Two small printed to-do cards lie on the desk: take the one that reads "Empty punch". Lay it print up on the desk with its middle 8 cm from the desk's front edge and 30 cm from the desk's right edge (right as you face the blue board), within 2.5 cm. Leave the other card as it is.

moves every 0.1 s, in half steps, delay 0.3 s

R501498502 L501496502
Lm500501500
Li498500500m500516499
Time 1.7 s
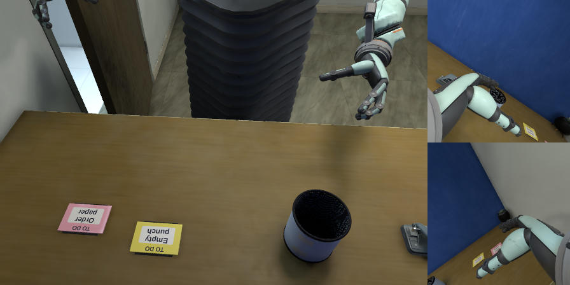C548 R429561396566529430426507433080t513490603i518589604m503590605e443581504 L557581356411517458457496590081t513510603i518411604m503411605e614558460

R499496503 Li496500500m500537488
Li496500500m501547468
Li497500500m502536463
L498498501m501517472
hold
Lm500502494
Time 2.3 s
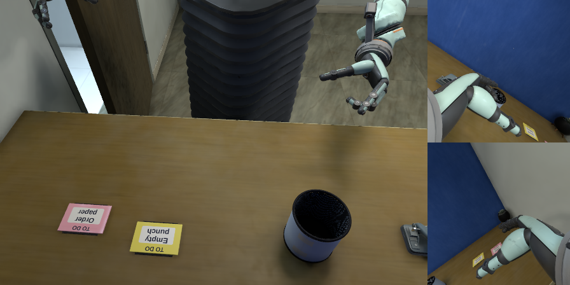C548 R429561397566529430426508433080t513490603i518589604m503590605e443581504 L557581356411517458457496590065t513510603i514411604m504454585e614558460

Lm500500496
L490500495499502498500t500496501i500504501
L472506486500506494500
L448514473501510489500t500496501i500505501
L429522461501514485500t500494499i500506499e435574459
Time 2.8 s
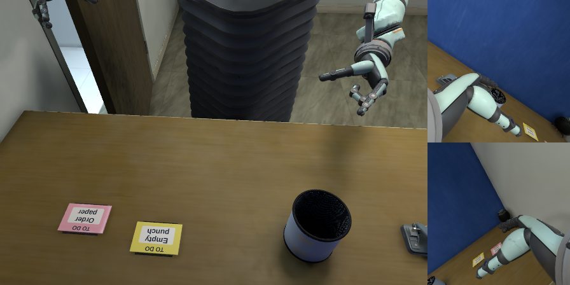C548 R429561397566529430426508433080t513490603i518589604m503590605e443581504 L556581355411517458457496590060t513511603i513411604m505464563e613558460

L421526455502516482500t500494501i500506501e460556433
L419528454504516482500t500483502i500516502m501500498e469544422
L419528454502516482500t500499499i500500499m501500500e461542423
L419526456502518482500t500494500i500505500m500500499e454538423
L419528456502518480500t500506497i500493497m500500501e454532421
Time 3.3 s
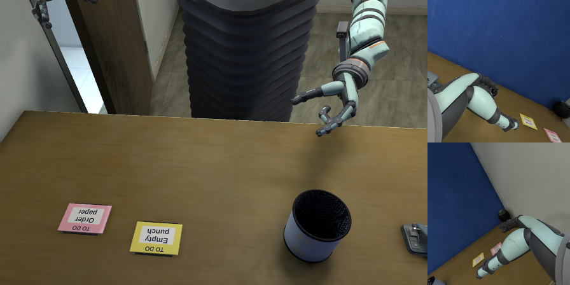C548 R429561397566529430426508433080t513490603i518589604m503590605e443581504 L539587346409528469468499595047t513502605i513421605m505463562e599575452

L419530456502516480500
R501496502 L419532456502516482500
L421532455502516482500t499503499
L422534457502516482500t499501500
L422538459502516480500
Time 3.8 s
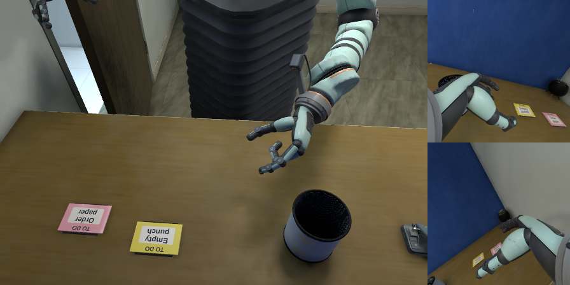C548 R429561396566529430426508433080t513490603i518589604m503590605e443581504 L516597333411544485484502599044t513500603i513422604m505463562e588584430

L422540459502516480500t501500500
L422542459502518482500t501500500
L433538464501514485500
L448532471501510489500
L464524481500506494500
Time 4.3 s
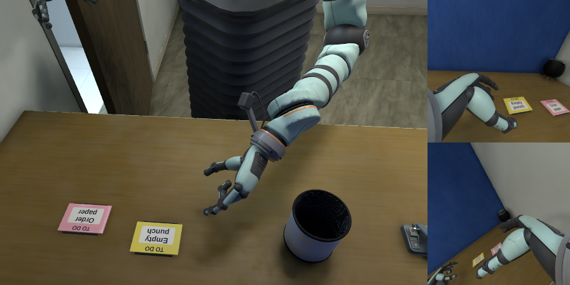C548 R429561396566529430426508433080t513490603i518589604m503590605e443581504 L494609322419558500500501600047t513501603i513421603m505463562e574585408

L477514489
L488506496499500498500
L494502502
hold
hold
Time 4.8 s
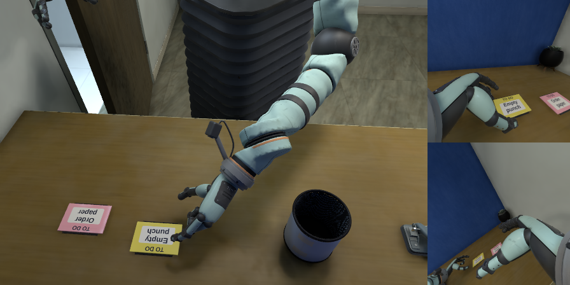C548 R429561396566529430426508433080t513490603i518589604m503590605e443581504 L483617315423564506508500600047t513501603i513421603m505463562e563581395

hold
L501496502
hold
L501492502
L501492504
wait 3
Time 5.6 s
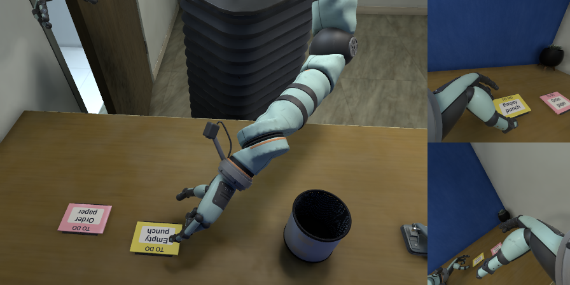C548 R429561396566529430426508433080t513490603i518589604m503590605e443581504 L482617315423564506508500600047t513501603i513421603m505463562e562581394

L489502498
L474510492
L463522490
L459530487
L470530491
L484526497
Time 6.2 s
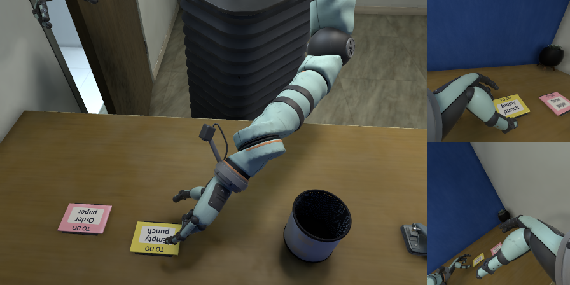C548 R429561396566529430426508433080t513490603i518589604m503590605e443581504 L480618314423564506508500600047t513501603i513421603m505463562e560581393

L496518499
L501512502
L501506502
hold
L501498502
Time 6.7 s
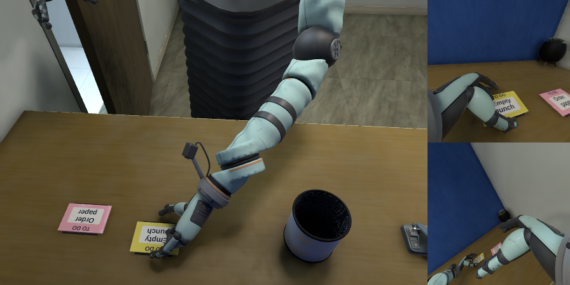C548 R429561396566529430426508433080t513490603i518589604m503590605e443581504 L473627312423564506508500600047t513501603i513421603m505463562e552578388

hold
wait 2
L499500503t500497496i500505494
L497506503t500496494
L495506504t500496494i500504494
L494502502t499495494i499503494
